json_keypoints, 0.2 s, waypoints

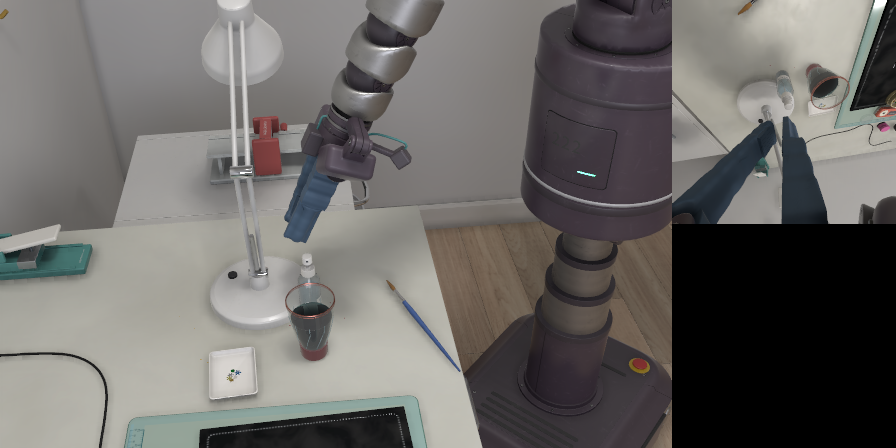R 599 -221 162, 34 -27 -90, 68 73 4, 14. Camera 1233 450 863, -59 -54 -60, -66 75 -4
{"arm": {"points": [558.1, -188.3, 270.2, 587.2, -233.0, 161.4, 610.2, -208.1, 162.6]}}

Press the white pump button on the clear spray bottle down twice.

{"arm": {"points": [557.6, -187.5, 271.4, 586.7, -232.1, 162.5, 609.8, -207.2, 163.8]}}
